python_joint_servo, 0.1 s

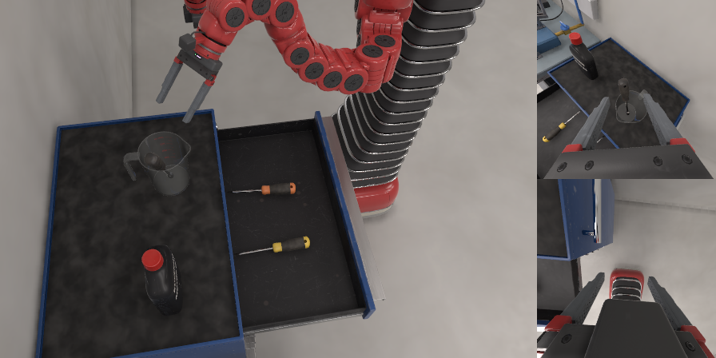R joints 28 37 -33 5 23 -40 46, 592 52 225, 0 0 -100, 0 -100 0, 80. L joints 76 33 -36 16 -14 -39 -141, 669 446 419, 58 39 -72, 71 -68 20, 62. Torso joints 674. Camera 586 1093 1177, -10 -50 -86, -99 16 2
right.servo_j([0.497, 0.651, -0.569, 0.092, 0.397, -0.691, 0.810])
right.gripper.move(0.080)
left.servo_j([1.328, 0.584, -0.626, 0.281, -0.242, -0.689, -2.467])
left.gripper.move(0.062)
torso.move(0.674)

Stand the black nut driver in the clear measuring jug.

finish()
